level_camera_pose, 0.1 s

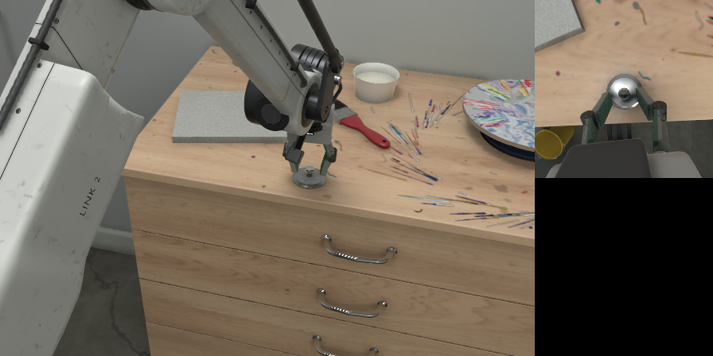R 90 675 964, 5 95 31, 99 0 -17, 42. Camera 711, 1 59 81, 100 -1 0
R522669491505595531599500483042

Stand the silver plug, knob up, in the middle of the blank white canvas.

R523671492
